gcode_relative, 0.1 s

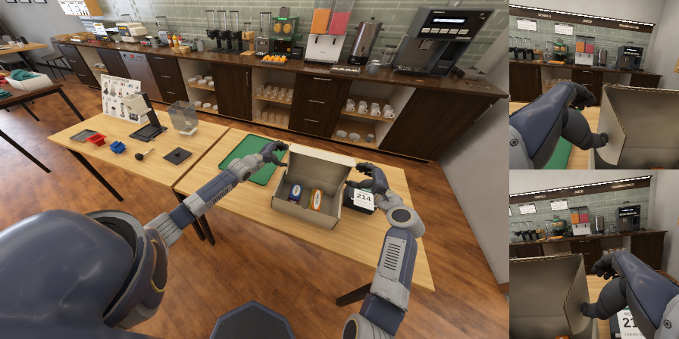R 667 -145 201, 52 64 -57, 85 -30 43, 60, tips 14 9 124, 21 84 125, 4 84 125, -12 85 122, -27 86 109. L 668 126 203, 51 -65 -56, -85 -29 -44, 61, tips 14 -9 124, 21 -85 126, 4 -84 125, -12 -85 122, -28 -87 109. Base. Camera 109 32 680, 65 27 -71, 39 -92 0

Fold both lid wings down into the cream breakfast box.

T1 G91 G1 X0.2 Y1.4 Z0.0 A0.1 B0.1 C2.6 S64.1
T2 G91 G1 X0.4 Y-2.0 Z-0.3 A-0.2 B0.4 C-2.7 S63.3
